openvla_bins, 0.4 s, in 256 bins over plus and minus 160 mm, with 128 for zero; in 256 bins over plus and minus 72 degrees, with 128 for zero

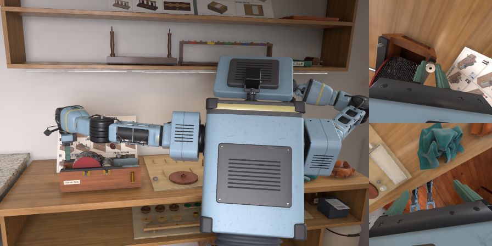R 486 29 1505, -2 97 24, 99 5 -9, 110. L -561 163 1497, -3 97 23, -40 -23 89, 24. Base. Camera 654, 2 -97 -24

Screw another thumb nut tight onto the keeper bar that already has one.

128 128 128 128 128 128 255 128 128 129 126 201 146 32 128 128 128
